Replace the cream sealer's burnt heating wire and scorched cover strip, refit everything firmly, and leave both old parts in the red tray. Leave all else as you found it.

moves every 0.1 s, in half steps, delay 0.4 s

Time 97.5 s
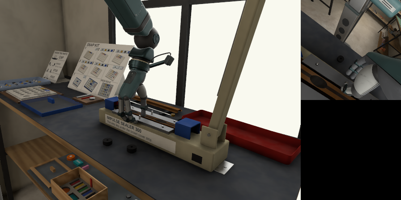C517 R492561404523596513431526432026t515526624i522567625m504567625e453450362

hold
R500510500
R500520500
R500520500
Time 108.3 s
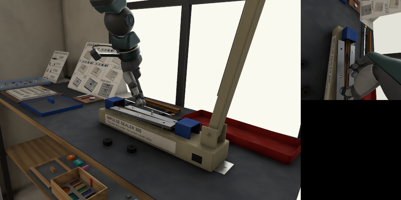C517 R492550405531591471503530595038t515520625i521573625m504573625e442429346

R502502496533540510500
R502502496523528506500
hold
R500500500503502501500
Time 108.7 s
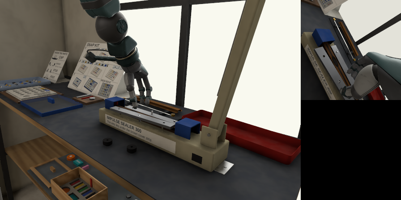C517 R493550406514598488543505590038t515520625i521573625m504573625e442427343

R500500500
R500500500500500500500
R500506500
R500518500499496498500
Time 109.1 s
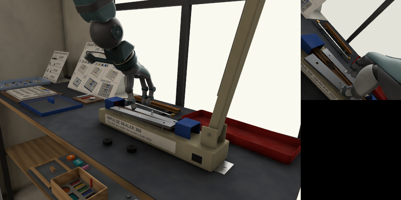C517 R493551406508600503560493579038t515520625i521573625m504573625e443426342

R500530500498494497500
R499534498496494498500
R498530501498496497500
R498522501499498498500
R500518500
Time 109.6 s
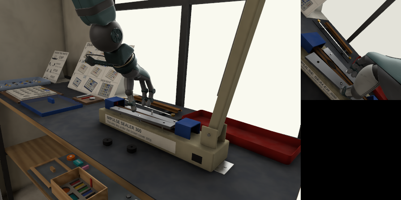C517 R493553406509600502559493580038t515520625i521573625m504573625e443427343

R499516498
R499510498
hold
R500504500
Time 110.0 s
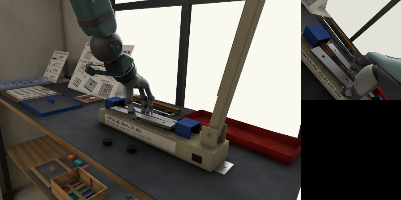C517 R493559406510599501557493582038t515520625i521573625m504573625e446431347

R500504500i501500500
hold
Rt500507500i501496500m500495500
Ri500496500
Ri500496500m500495500
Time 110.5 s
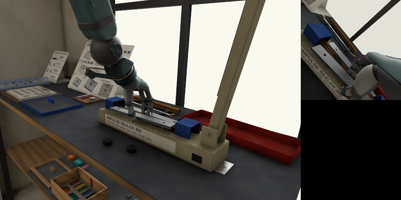C517 R493560406511599501557493582038t515520625i521572625m504573625e447432348

Rt500506500i500495500m500495500
Rt500500499i500495500m500495500
Ri500494500m500495500
Ri500494500m500499500
Ri500493500
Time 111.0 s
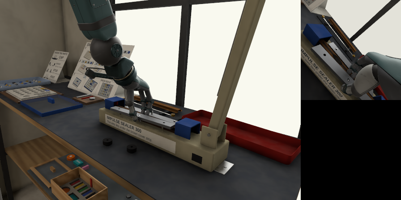C517 R493560406511599501557493582028t515526625i521571625m504568625e447432348

Rt500499500i500492499
Ri500491499
Ri500491499
Rt501503500i500495499m500498500
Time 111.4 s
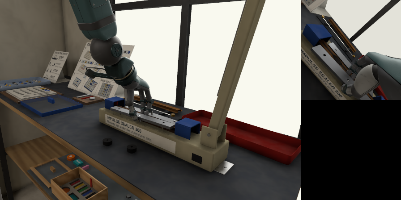C517 R493560406511599502557492582026t515525624i521568626m504565626e447432348

Rt501510498i500493497m501496498
Rt502516496i499490496m501495498
Rt501515496i499489496m500495498
hold
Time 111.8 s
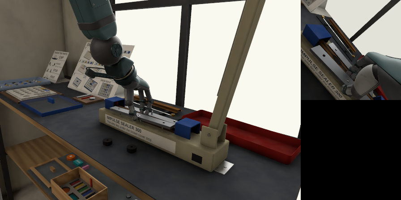C517 R493560406511599502557492582025t515524624i521563626m504565626e447432348

Ri500488497
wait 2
R499498498
R499492498
R499488498
R499484498
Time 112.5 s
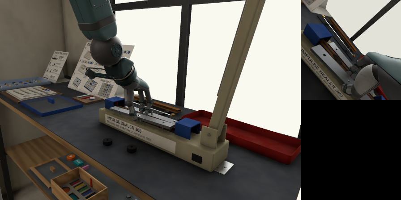C517 R493561406510599501557493582021t515527624i522563626m504563625e447432348

R499484498
R499486498
R500486500
R501486502
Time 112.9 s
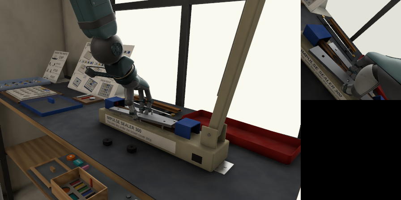C517 R493559406510599501557493582021t515527624i522563626m504563625e446431347

R500490500
hold
hold
hold
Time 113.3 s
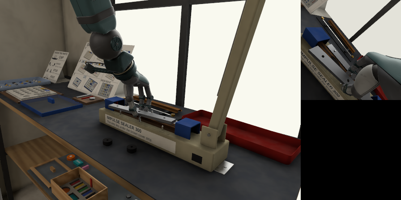C517 R492557406510599501557493582021t514527624i522562626m504563625e445430346

R500490500
R500480500
R497474495
R493472485t503515496
R484482465500502500500
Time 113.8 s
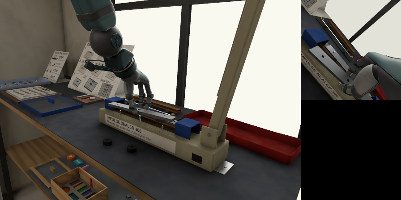C517 R493556406510599501557493582021t514527624i522562626m504563625e445429345

R474492445500504500500
R469498434500506500500
R469498430500506500500
R468500428498506501500
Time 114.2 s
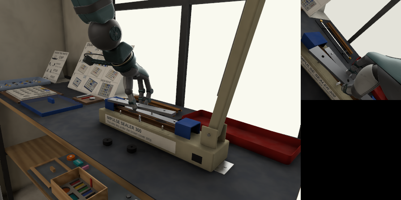C517 R492551404510599501557493582021t514527624i522562626m504563625e442426342

R468500428498506501500
R470500431500506500500
R473500436500506500500
R488500455498506501500
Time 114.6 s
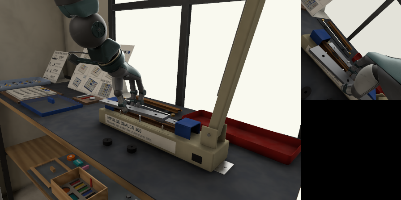C517 R486550392511599501560493580021t515526624i522562626m504563625e438421336

R505500478498504501500
hold
hold
R502498499
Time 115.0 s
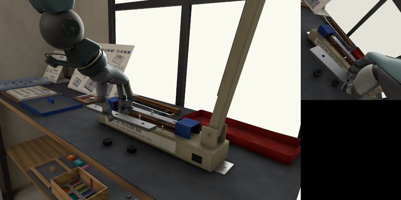C517 R479550377511599501564493577021t515526624i522562626m504563625e435417329

hold
hold
hold
B504500500
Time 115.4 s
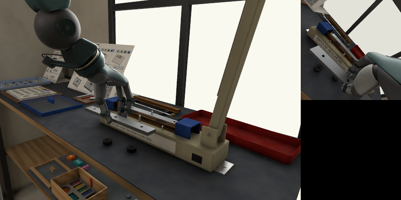C517 R480550374510599500565493576021t515526624i522562626m504563625e435417328

B512500500
B520500500
B519500500
hold
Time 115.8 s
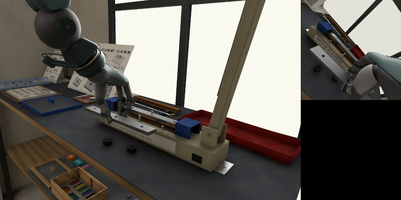C517 R480550374510599500565493576021t515526624i522562626m504563625e435417328

hold
hold
hold
R497500502500500500500t501515497i499489496m501496499
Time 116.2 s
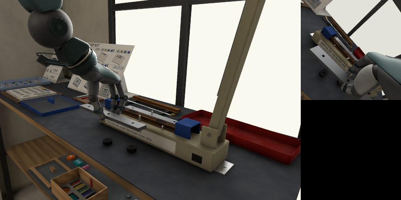C517 R474550380511599499565493576021t515526624i522562626m504563625e430417332

hold
hold
hold
R497518499
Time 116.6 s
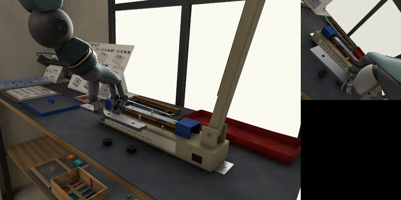C517 R475550379511599500565493576021t515526624i522562626m504563625e430417333

R495540496
R493560493
R489568490
R488572489
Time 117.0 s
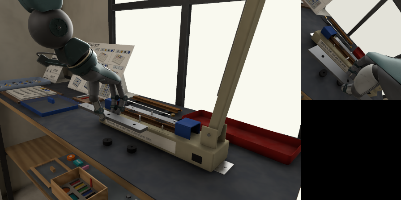C517 R475550379511599500565493576021t514526624i522562626m505563625e430417333

R490570492
R495560496
R497546499t503516495
R499530498
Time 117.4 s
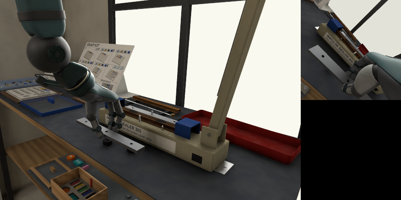C517 R473563377510599500565494576021t514526625i522562626m505563625e439424341

R499520498
R500510500
Rt501514496m500495498
hold
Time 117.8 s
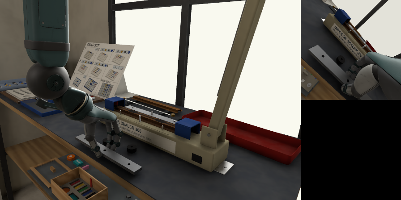C517 R472575376510599500565494576021t515526624i522562626m505563625e448435350

hold
R500502500t501507499i499494498m500498499
R500500500t501500500i500501500m500500501
Rt500498500i500502500m500502500
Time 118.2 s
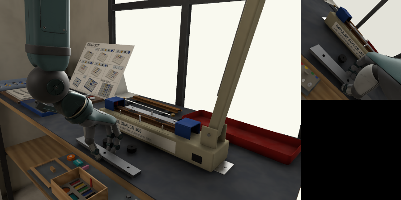C517 R472576376510599499565494576021t515527624i522562626m505563625e450437352

R500500500t500496500i500504500m500504500
Rt500495500i500504500m500505499
hold
Rt500496500m500502500
hold
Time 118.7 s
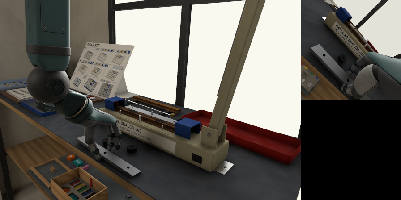C517 R472576376510599500565494576023t515526624i522564626m505564626e450437351

R500496500t501503501i499499499m500498500
R500480500i499497499
R502458499t501510499i499493498m500497499
R504434502t500503500i500501500m499500500
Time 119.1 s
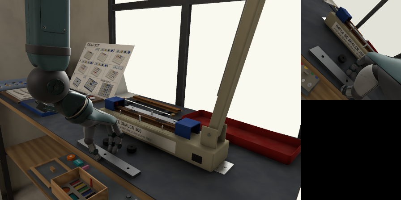C517 R472576376510599500565494576031t514522623i522568626m505569625e450437351

R508418509t500504500i500499500m500499500
R506412513t500498501i500504501m500501500
R507416519499498503500
R520444546
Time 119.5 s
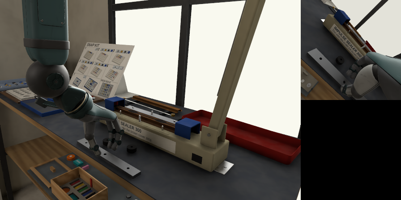C517 R472572376510599500565493576026t515525624i521565625m505567625e447433349

R538474578500498504500
R547494596500498507500
R549500599500498507500
R548500597502498506500
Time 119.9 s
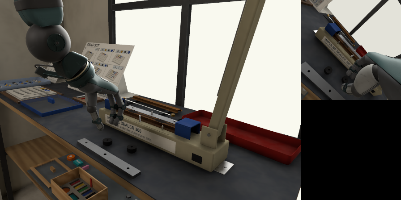C517 R473556378510599500565493576024t515527624i521566625m504567625e433419336

R548500597502500506500
R545500592502500506500
R541500586500500504500
R531498566502500503500
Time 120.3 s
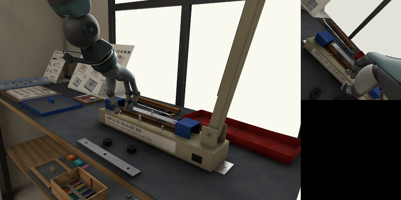C517 R483551397505600499564497577026t515526624i521567625m504567625e435422341

R522498545
R511500524
R503500508500500500500
hold
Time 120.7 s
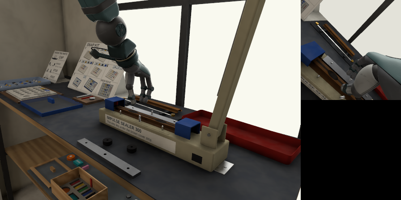C517 R492551416501600499564500577026t515526624i521567625m504567625e440430350

hold
B499500500
B491500500
R500500500 B479500500
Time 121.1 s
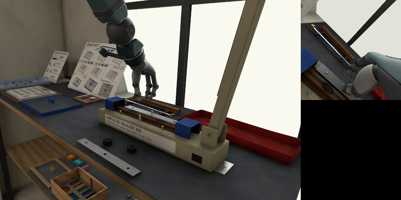C517 R495551423500600500564500577026t515526624i521567625m504567625e442433353

B472500500
B476500500
hold
hold
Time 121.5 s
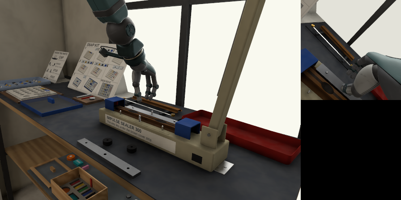C517 R496551422500600499564500577026t515526624i521567625m504567625e443433352

hold
hold
hold
hold
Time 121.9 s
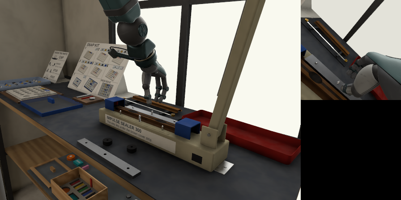C517 R503551415500600500564500577026t515526624i521567625m504567625e449433346

hold
hold
R504490502494502506500
R506484506488506515500
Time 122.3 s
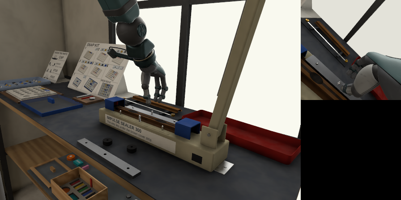C517 R503551416500600500564500577026t515526624i521567625m504567625e449433346

R509498511480510525500
R513520513475514531500
R509534511481510522500
R503534505
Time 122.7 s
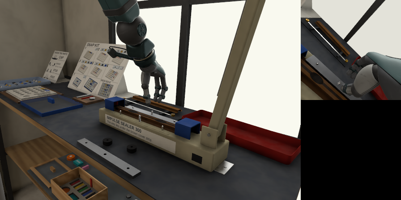C517 R503550416498600498564502576026t515526624i521567625m504567625e449433346

R499520498
R499506498500500500500
hold
R500500500
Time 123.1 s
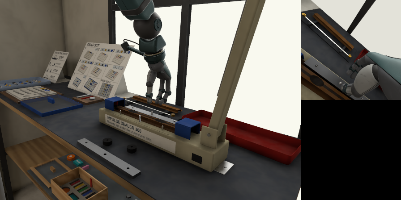C517 R504552418481597485568524570026t515526624i521567625m504567625e453439351

R500502500
R500510500
R501518502
R501522502
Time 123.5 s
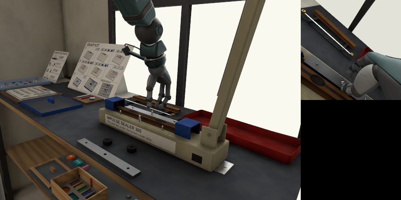C517 R504556418479596484568526569026t515526624i521567625m504567625e454441352

R501520502
R501518502
R501514502
R500514500
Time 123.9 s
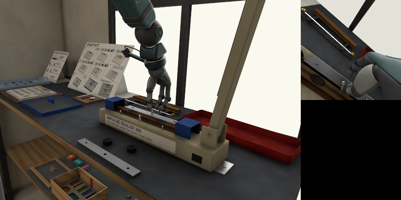C517 R504558418479597484568526569026t515526624i521567625m504567625e455442353

R499512498
hold
hold
R497506495
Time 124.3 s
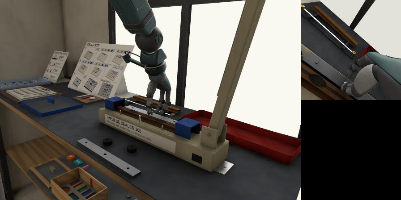C517 R504562418479597484568526569026t515526624i521567625m504567625e456444354

R495504492
hold
hold
R501506502t499498500
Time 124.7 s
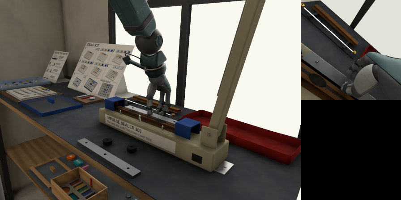C517 R504563418479597484568526569026t515526624i521567625m504567625e456445354

R503504505
R502502503t499498500
R500498500
hold
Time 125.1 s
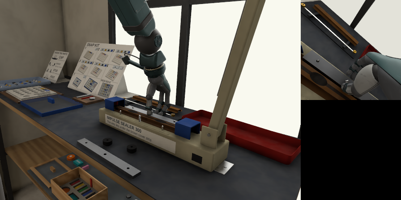C517 R504563418479597484568526569024t516528624i521567625m504567625e456444354

hold
hold
Rt500500501
Rt500504500i500495500m500496500
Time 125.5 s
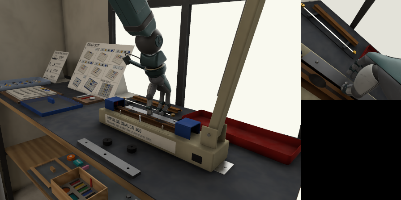C517 R504562418479596484568526569027t515525624i521567625m504567625e456445354

Rt500505500
Rt500506500i500495500m500496500
Rt500505500i500495500m500496500
Rt500505500i500495500m500496500
Rt500502499i500495500m500501500
Ri500494500m500501500
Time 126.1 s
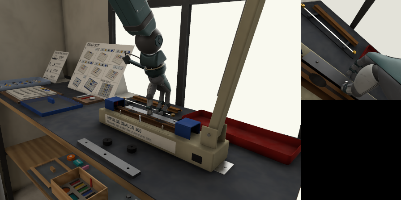C517 R504562418479597484568526569022t515527625i521564625m504565625e456445354

Ri500494500
Rt500507499i500497499m500498500
Rt501510498i500496498m500497499
Rt501511498i500496497m500497499
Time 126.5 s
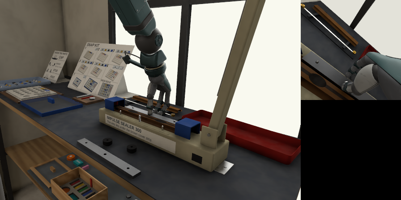C517 R504562418479597484568526569017t515529625i521558626m504563626e456445354

Rt501512497i500495497m500497499
Rt501512497i500494498
Rt501513496i500494498
Rt501514496i499493498m500496499
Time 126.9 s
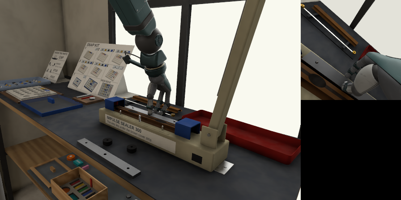C517 R504562418479597484568526569016t515529625i521558626m504562625e456444354

hold
R500498500
R500496500
R500494500
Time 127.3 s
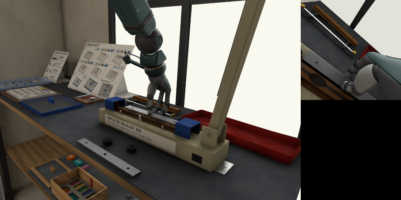C517 R504562418480597484568526569015t515530625i521557625m504563625e456444354

R500492500
hold
hold
hold
R499498498
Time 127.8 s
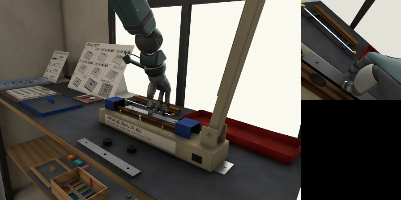C517 R504562418479597484568526569015t515530625i521557625m504563626e456444354

R498498497
R498498497
Ri500491496
R499496498
hold
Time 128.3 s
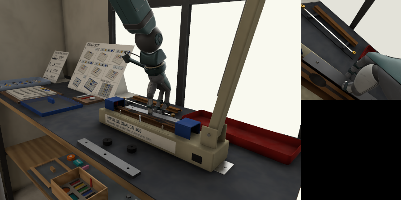C517 R504561418479597484568526569014t515530625i521557625m504560625e456444354

R498492501
R501490502
R501490502
R501492502
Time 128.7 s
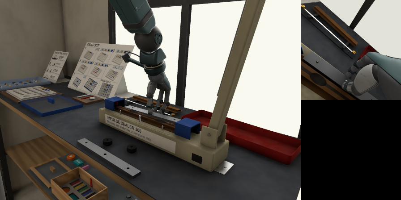C517 R504561418479597484568526569013t515531624i521558625m504560625e456443353

R501490502
R500490500
hold
hold
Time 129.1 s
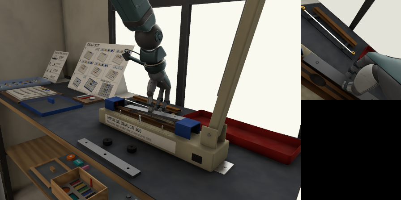C517 R504559418479597484568526569013t515531624i521558625m504560625e455443353

hold
R500502500
R500504500
R500506500
R500506500
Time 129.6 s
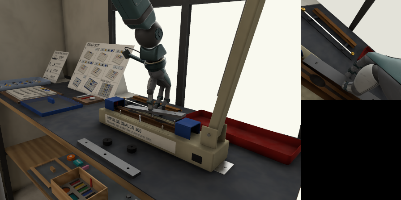C517 R504558418479597484568526569013t515531624i521558625m504560625e455442353

R500506500
R500506500
R500508500
R500508500
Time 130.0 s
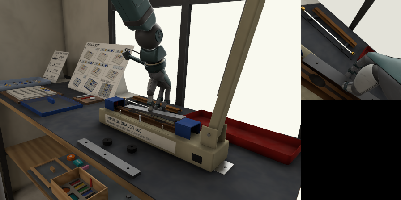C517 R504559418479597484568526569013t515531624i521558625m504560625e455443353

R500510500
R500512500
hold
hold
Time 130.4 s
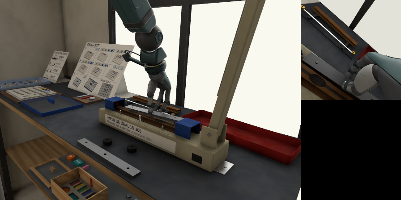C517 R504560418479597484568526569013t515530624i521557625m504560625e456443354

Rt501507499i500496499
Rt500501500i500501500m500501500
Rt500498500i500502500m500502500
Rt500495500i500505500m500505500
Rt500495499i500508500m500506500
